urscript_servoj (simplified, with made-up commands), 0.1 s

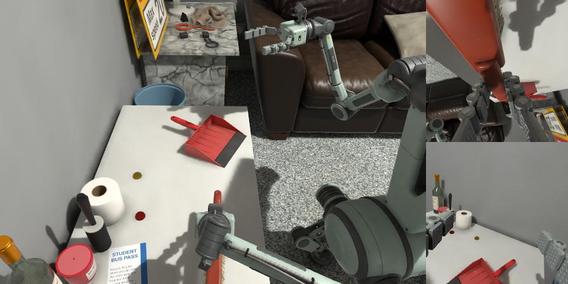R joints -4 38 61 133 -100 72 -8, 457 -452 380, 98 17 -9, 17 -99 -3, 116. L joints 70 18 -64 58 105 -80 -71, 648 -38 102, -17 -67 -72, 97 -24 0, 21. Torso joints 59. Camera 744 424 782, -14 -74 -66, -98 18 0
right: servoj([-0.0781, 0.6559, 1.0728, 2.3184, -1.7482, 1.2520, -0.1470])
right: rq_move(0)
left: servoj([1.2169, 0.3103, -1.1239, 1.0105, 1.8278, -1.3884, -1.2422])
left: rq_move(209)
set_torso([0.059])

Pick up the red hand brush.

left: servoj([1.2255, 0.2864, -1.1266, 0.9588, 1.8480, -1.5016, -1.3839])
left: rq_move(255)
